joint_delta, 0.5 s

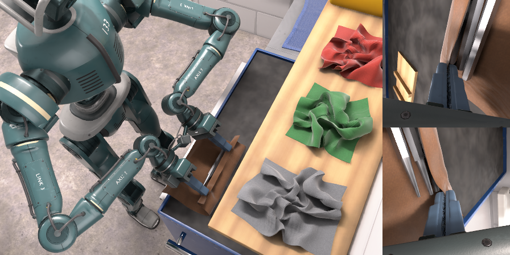R joints 60 41 -87 123 11 -84 -4, 482 -124 427, 77 -1 -64, 64 1 77, 2. L joints 68 22 -97 114 15 -91 6, 478 30 424, 77 1 -64, -64 1 -77, 2. Torso joints 498. Base. Camera 736 -403 1417, -34 39 -86, 86 49 -12

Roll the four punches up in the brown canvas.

R490499492509465489515501 L496500490512472487512502 B500500500
